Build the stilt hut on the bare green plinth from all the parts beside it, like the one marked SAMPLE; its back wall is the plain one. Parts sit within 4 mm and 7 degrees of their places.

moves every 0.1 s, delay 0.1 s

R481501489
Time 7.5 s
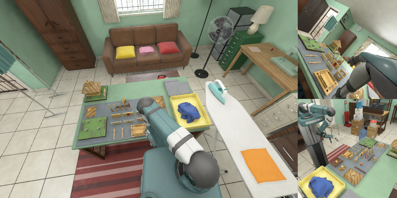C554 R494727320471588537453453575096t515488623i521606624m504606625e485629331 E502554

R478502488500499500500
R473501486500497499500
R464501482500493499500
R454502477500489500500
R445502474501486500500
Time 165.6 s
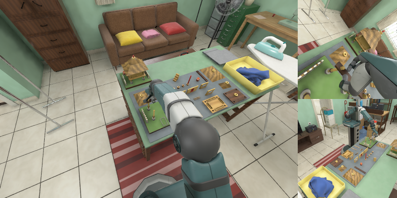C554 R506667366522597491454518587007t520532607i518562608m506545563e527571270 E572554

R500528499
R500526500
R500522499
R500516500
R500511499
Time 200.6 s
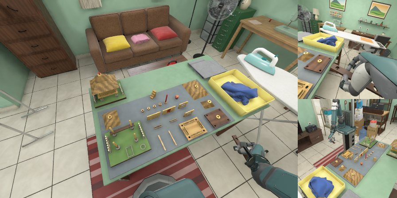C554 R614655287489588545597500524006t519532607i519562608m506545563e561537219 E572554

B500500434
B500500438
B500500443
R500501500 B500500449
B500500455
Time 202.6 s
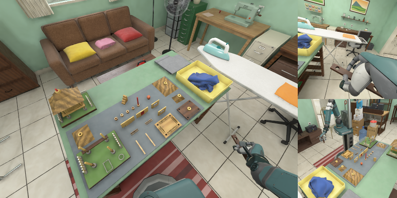C554 R614655288488588546597500525006t519532607i519563608m506545563e561537220 E571554

R499501500500499500500 B529502578
B530502581
B530503583
R500501501500500500500 B530503583
B529503581
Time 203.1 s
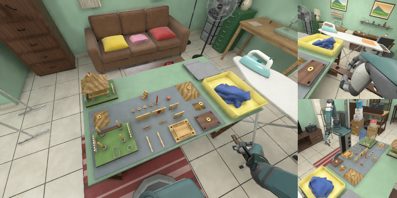C554 R613655288488588545597500525006t519532607i519562608m506545563e560537220 E572554

R500501500 B528502575
B526502570
B524502565
B521502558
B518501548
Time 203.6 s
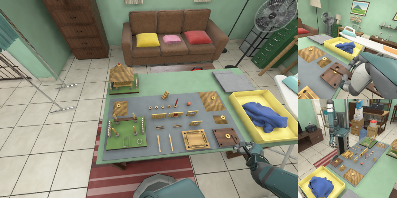C554 R613655288488588545597500525006t519532607i519562608m506545563e560537220 E572554

R500501499 B514501538
B510501529
B506501519
R500501500
R501501499
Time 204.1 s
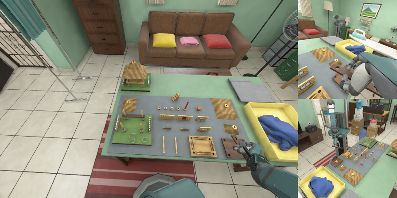C554 R613655287488588545597500525006t519532607i519562608m506545563e560537220 E572554

hold
hold
hold
hold
B500500500
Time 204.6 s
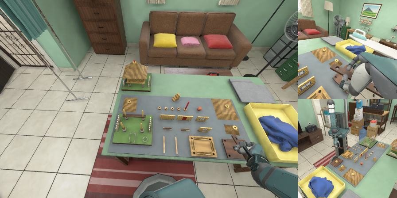C554 R614655287488588545597500525006t519532607i519563608m506545563e561537220 E572554

B503500505
B510500516
B514500523
B511500516
hold
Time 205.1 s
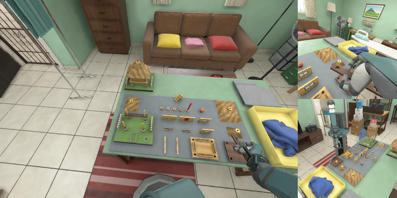C554 R614655287488588545597500525006t519532607i519562608m506545563e561537220 E572554

hold
hold
hold
hold
hold
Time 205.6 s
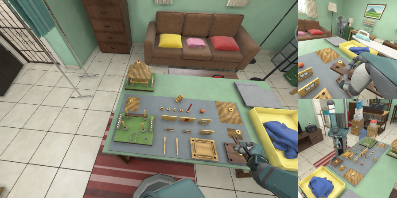C554 R614655287488588545597500525006t519532607i519563608m506545563e560537220 E572554

R495501503500499500500 B500500500
R489501507500497500500
R479501513500494500500
R469501519500491500500
R459501524500488500500
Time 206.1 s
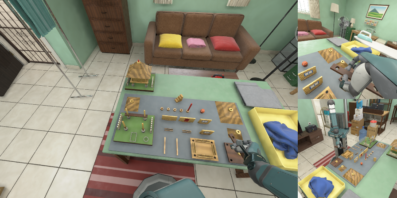C554 R609655290486588545596500529006t519532607i519562608m506545563e559536220 E572554

R453501526500486500500
R450500527500485500500
R449500526500485501500
R447500526500485501500
R446500524500485501500
